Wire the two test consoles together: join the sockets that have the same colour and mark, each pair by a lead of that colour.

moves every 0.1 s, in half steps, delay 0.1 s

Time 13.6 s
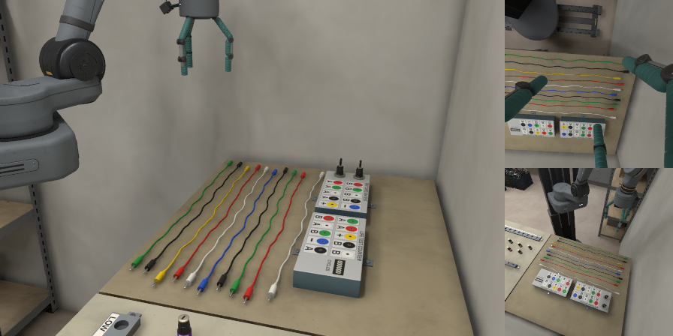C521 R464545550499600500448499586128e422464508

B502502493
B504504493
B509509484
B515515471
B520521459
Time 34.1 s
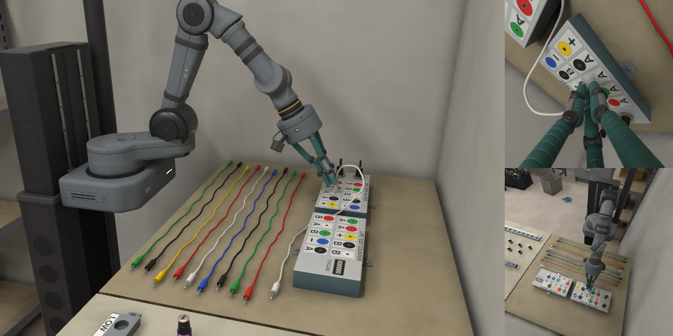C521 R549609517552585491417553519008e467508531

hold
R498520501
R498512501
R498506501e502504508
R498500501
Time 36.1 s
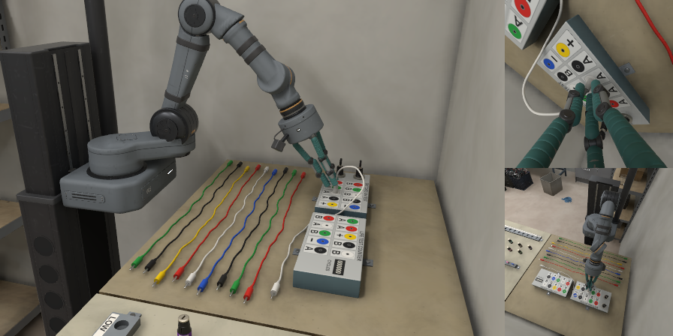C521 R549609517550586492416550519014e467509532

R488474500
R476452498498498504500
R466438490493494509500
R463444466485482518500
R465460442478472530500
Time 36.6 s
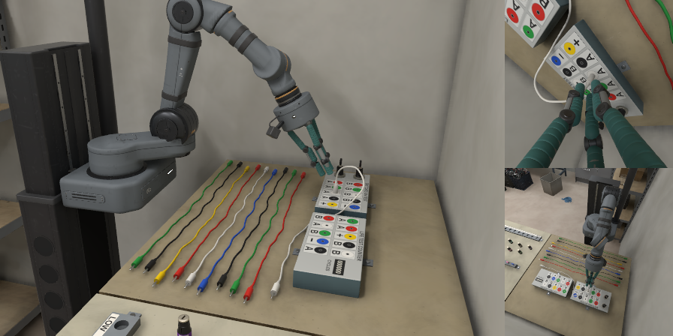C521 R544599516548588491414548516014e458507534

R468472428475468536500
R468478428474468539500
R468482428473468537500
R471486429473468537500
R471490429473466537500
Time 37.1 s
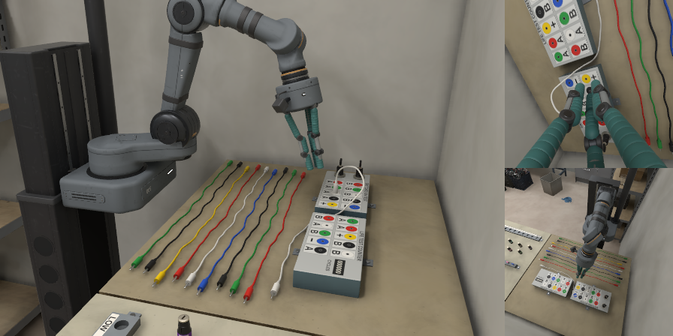C521 R535591499523595481404519482014e462507527

R471494429472466538500
R472500430472468535500
R473506432472468535500
R470512431472468535500
R471518433472468535500
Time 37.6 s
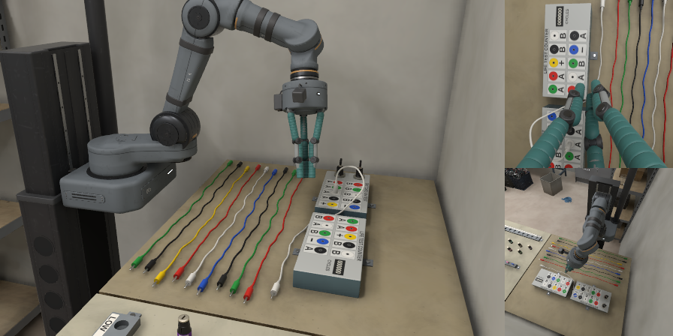C521 R527590480500592461415479452014e471509522

R472524435472468535500
R472530435473466537500
R474540434473466537500
R474548434472468535500
R472556435472468535500
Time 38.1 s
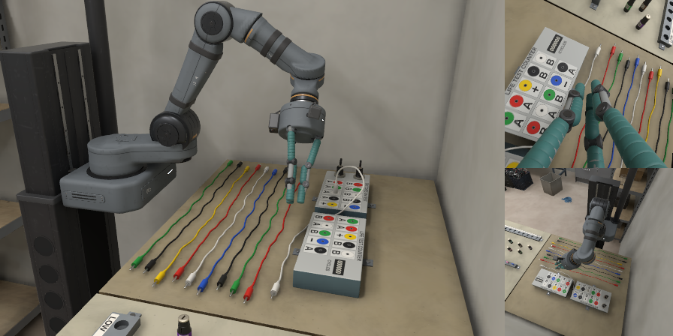C521 R519597461487576437446441440014e479512519

R471560436474468534500
R474560441477470532500
R476554449480472529500
R483542464485480521500
R489526478490488511500
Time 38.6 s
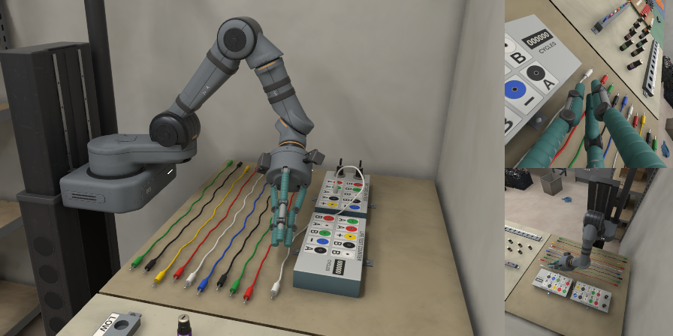C521 R512612444487555417486416447014e492521513

R494512490496494505500
hold
hold
hold
R502506492
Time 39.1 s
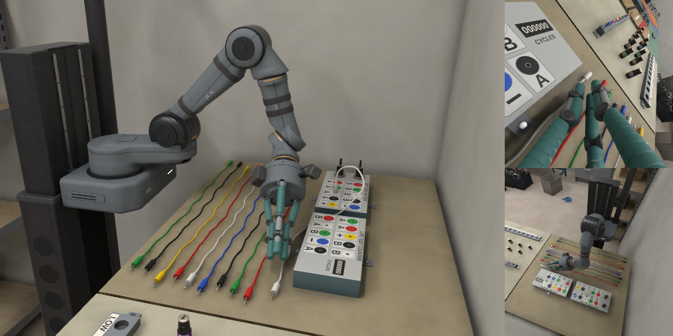C521 R511616441489550414494414450014e496525511

R504512479
R504520465499502498500
R505526457
R502524464
R498520478
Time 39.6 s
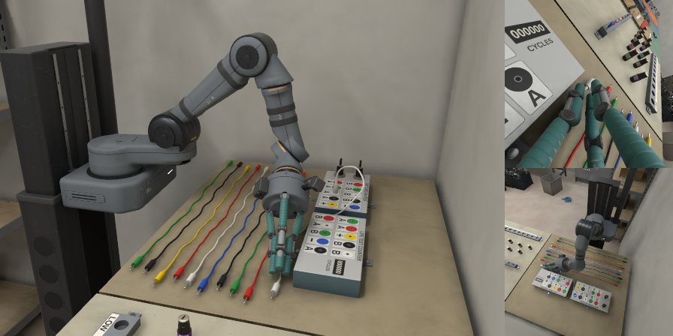C521 R512620433488550414493413451014e499528505

R498510489
R498504492
R496502493
R495502491
R499504494
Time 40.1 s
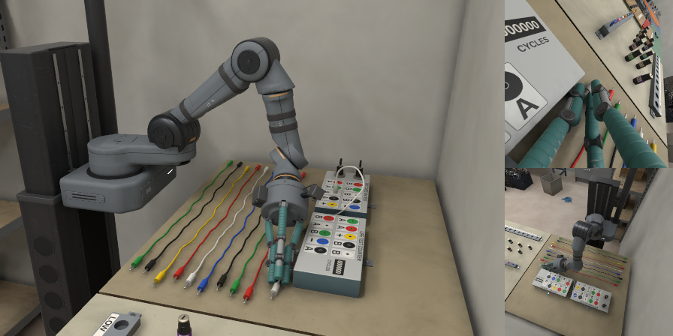C521 R511623430489550414493413451014e500531501

R501508497500500500486
R501508497
hold
hold
hold
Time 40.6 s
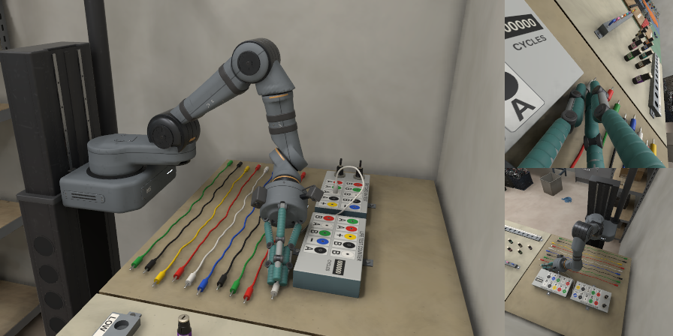C521 R510623430488549414493413451010e500531501

hold
hold
hold
hold
hold
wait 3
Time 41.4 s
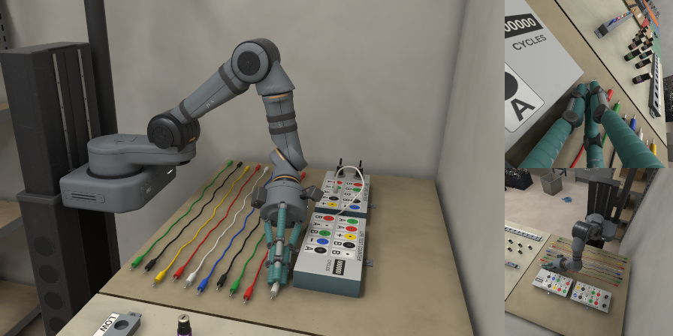C521 R510623430488550414493413451009e500531501

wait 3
R502492496503504493500
R502472496507508489500e468472510
R498440501511518479500
R501414509514526468500
R506410513517532462500
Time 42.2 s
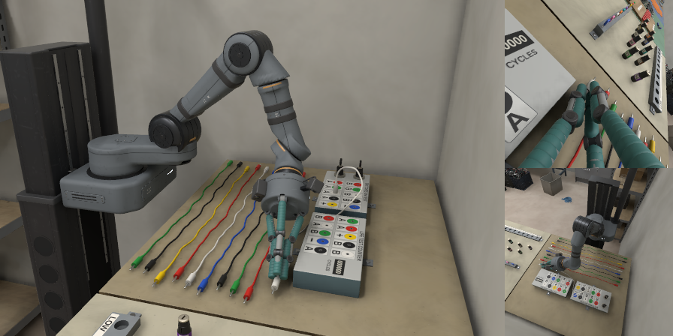C521 R511617430487555417482417448008e493525503

R510418520518534461500
R517430532520534460500
R523442538519534458500
R526454543519536458500
R528462546519536458500
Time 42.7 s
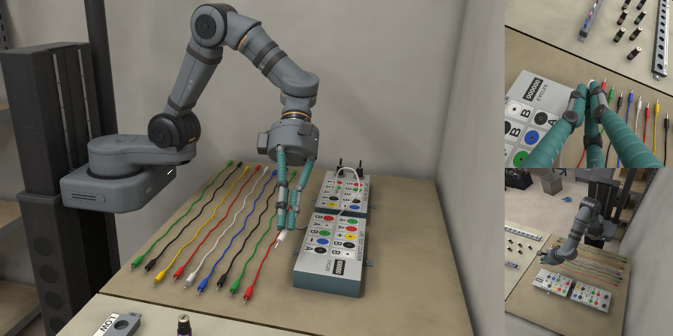C521 R514596436488573433438442448008e477513508

R531468551521534457500
R531474556521534457500
R534478557522534459500
R535480558520534460500
R535478558519534458500
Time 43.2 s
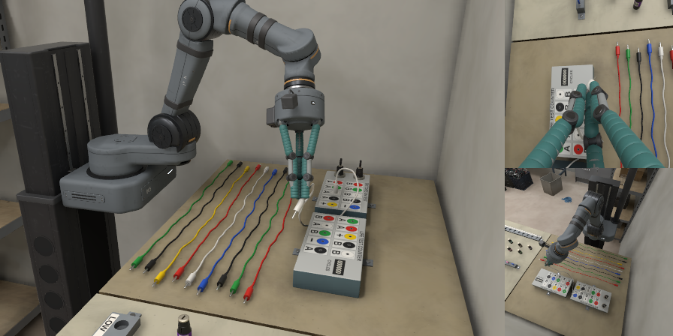C521 R523587451501587450407482467008e470509511

R535480558521534457500
R534484557521534457500
R535494554521534457500
R532514549521534457500
R526534543520534460500
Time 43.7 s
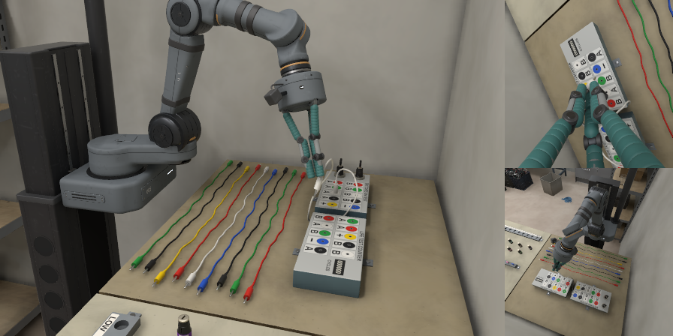C521 R532583466523590463403524500008e462507517

R518560529517528466500
R510576517514522473500
R504566507509514480500
R501544502505508490500
R498522501
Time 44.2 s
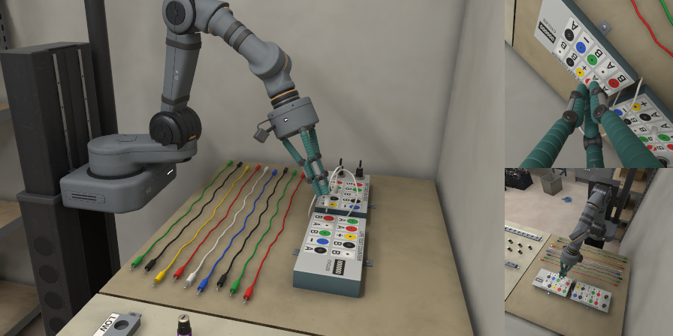C521 R537597473540586468417549527008e460507521

hold
hold
hold
hold
hold
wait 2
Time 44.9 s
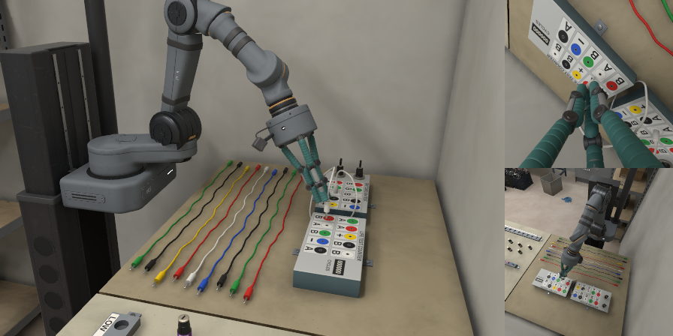C521 R537600473541586469418550529008e461507520

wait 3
R503510501505500497500
R503520501509500495500
R502526499507500496500
R503522501505500497500
R501518502
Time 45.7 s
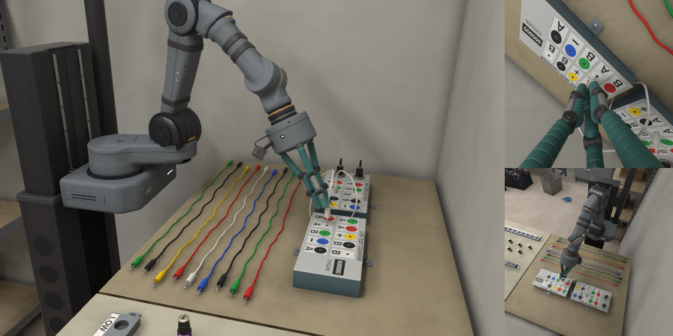C521 R537604473543586472420551531008e462507517

R500514500
R500508500
hold
R500502500500500500500
hold
hold
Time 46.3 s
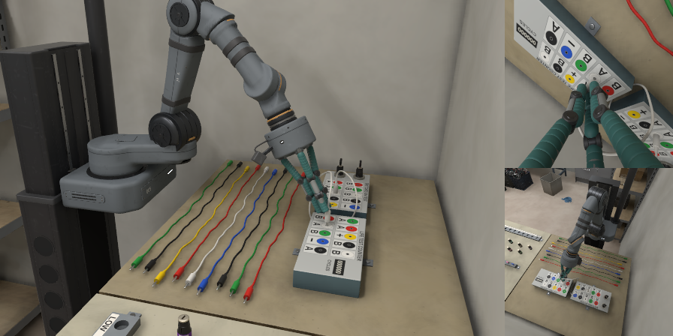C521 R537606473544586473420551532008e463508516

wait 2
R500508500
R500516500
R500522500
R500524500
R500528500
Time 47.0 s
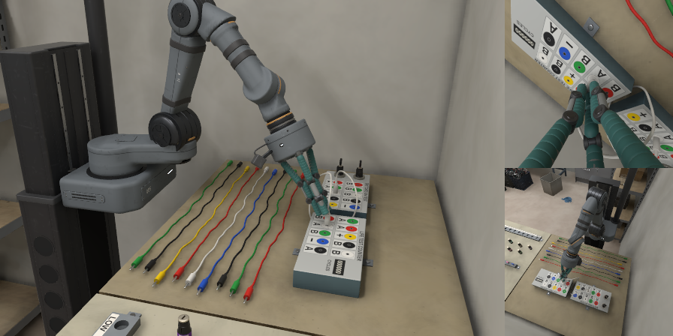C521 R537608473545585473420552531008e465508515

R500526500
R500526500
hold
R500520500
R500512500
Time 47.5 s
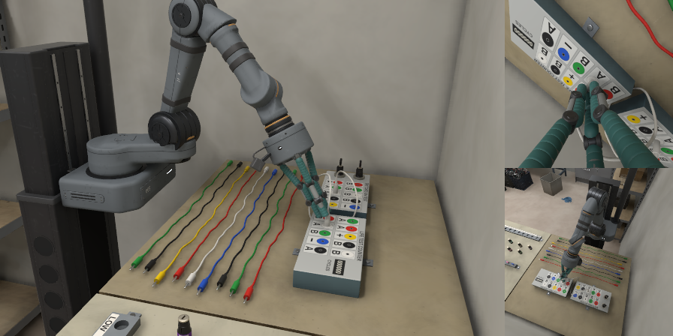C521 R537609473546584472421554531008e465508515

R500504500
R500498500
hold
hold
hold
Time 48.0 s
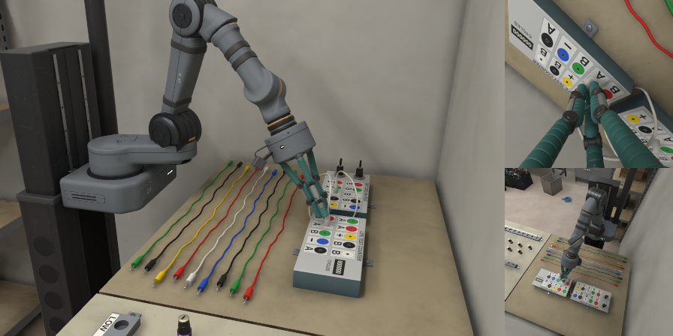C521 R537609473544586473420551532008e465508515

hold
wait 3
R500498500500500500510
R500498500500500500506
hold
hold
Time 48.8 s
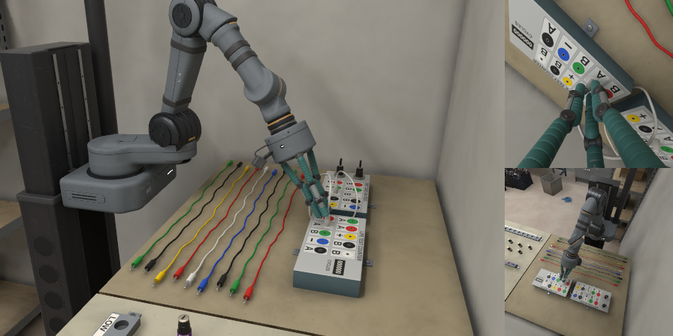C521 R537609473544586473420551532014e465508515

hold
hold
R495488503
R488474507e476494519
R477452509498498504500
R469436507496492509500
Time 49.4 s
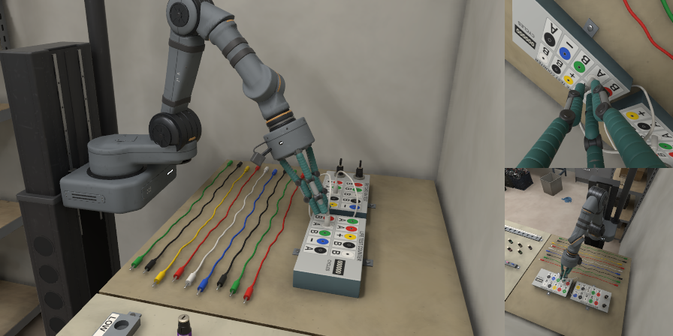C521 R536606474544586473420551532014e462507517

R466444490490482522500
R464462471486474534500
R467474464483470541500
R467478461482468544500
R469482460482470544500
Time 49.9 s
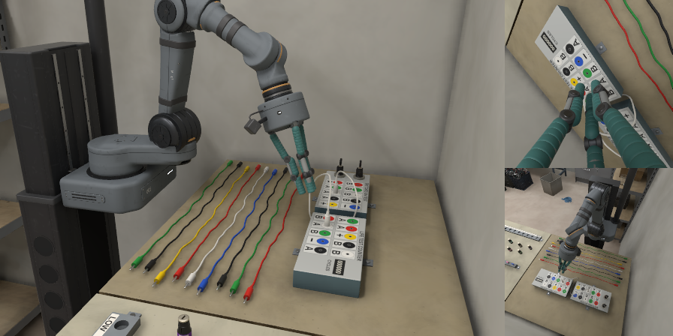C521 R527593471529591471406533511014e457506518

R470488462483470541500
R471494464483468541500
R471498464481468542500
R473502463481468542500
R474508464483468541500
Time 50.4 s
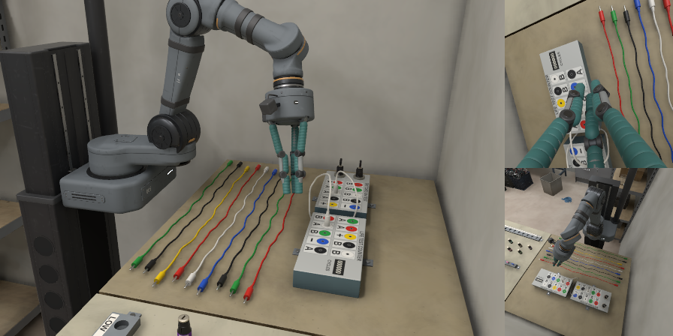C521 R519590460503592460402494479014e465508513

R471514464483470541500
R470520466483470541500
R473526467482468539500
R475530466482468539500
R473536467481468542500
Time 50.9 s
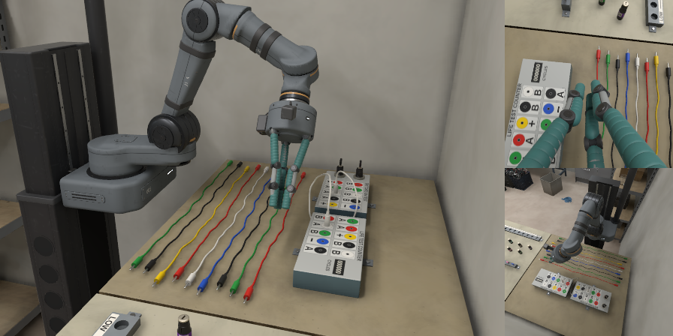C521 R511595451483581444423454456014e473510511

R473544467481468542500
R473550467483468541500
R474554469484470540500
R476556472485472537500
R478552476486474532500
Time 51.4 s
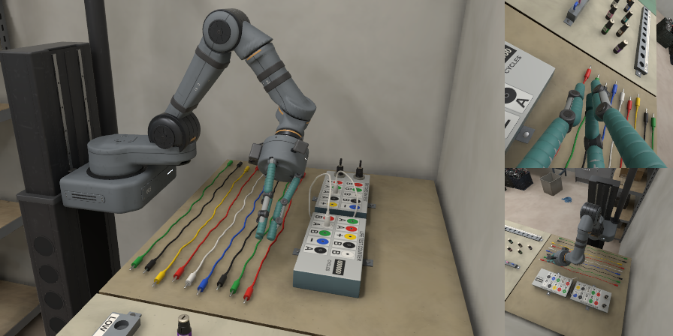C521 R504607441475561425462423449014e485517509

R484538482490480522500
R490524487494488513500
R495510496497494507500
hold
R500500500
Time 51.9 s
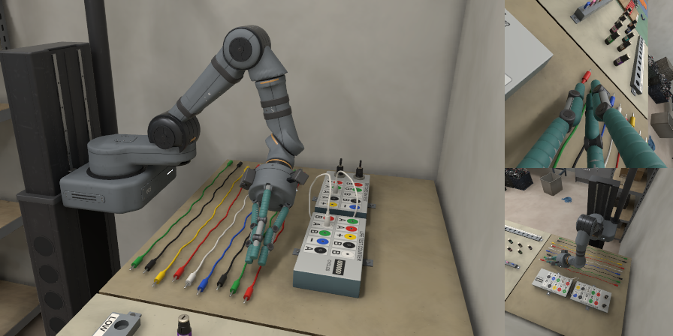C521 R500616437477550416486413452014e495525506

hold
hold
hold
R497506490
R495514480
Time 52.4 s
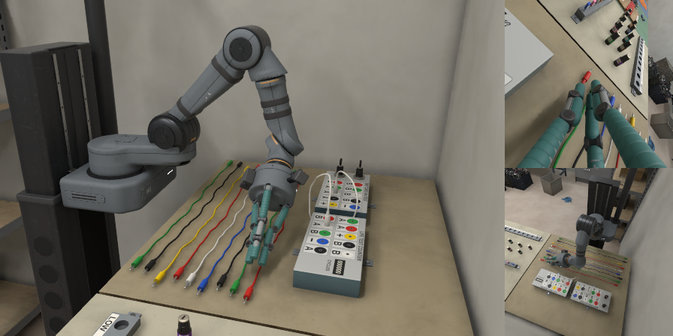C521 R500616437477550416486413452014e495524506

R493522465
R493526457
R494524466
R495520480
R496510486
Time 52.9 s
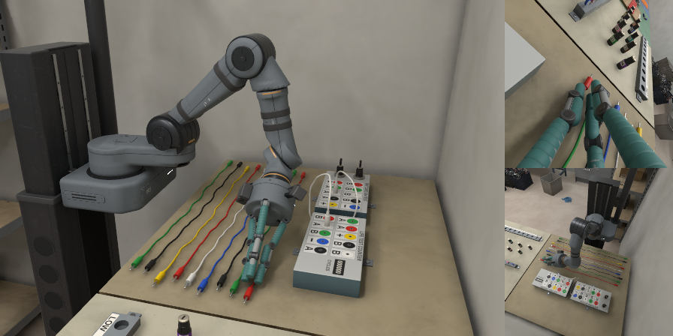C521 R498621428477550417486413452014e497529498

R497504488
R498506489
R499508494500500500486
hold
hold
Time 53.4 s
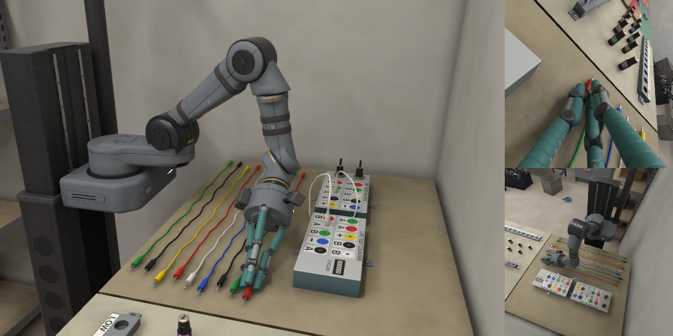C521 R498623426477550416486413452013e498530495

hold
R501506495
hold
hold
hold
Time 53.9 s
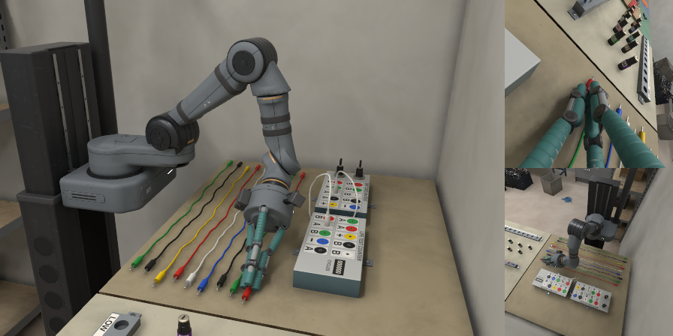C521 R497623426477550416486413452009e498530495

hold
hold
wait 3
R501492497502502496500
R501474497505508490500
R499444498511516479500
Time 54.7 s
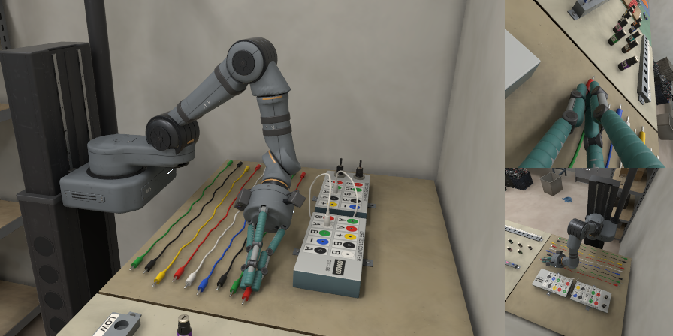C521 R498623426477550417485414452008e497529495

R499418503514524473500
R506410513517530466500
R516416523518532461500
R524428532520534460500
R529440541520534460500
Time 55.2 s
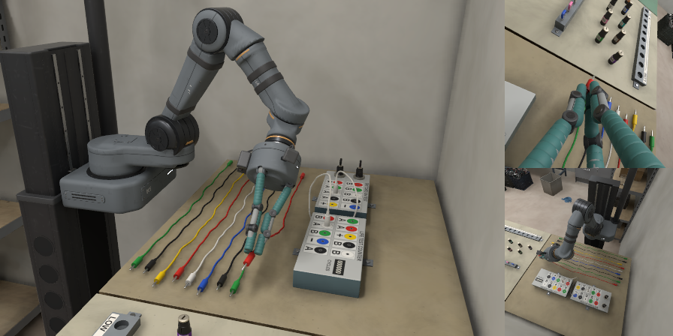C521 R499603428476568431452430448008e478514501

R537454550520534460500
R542464559520534460500
R547472563520532460500e486494520
R549478566520532460500
R551480570520534460500
